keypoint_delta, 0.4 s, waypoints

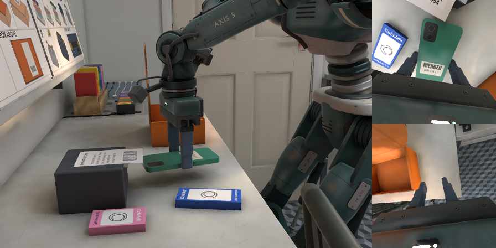R -4 187 1215, -41 89 -19, -17 12 98, 36. L -18 253 706, 0 100 0, -32 0 95, 70. Base. Camera 302, -1 26 97, 100 3 0

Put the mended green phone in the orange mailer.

R500500500 L531457598473500473527499528 B500500500
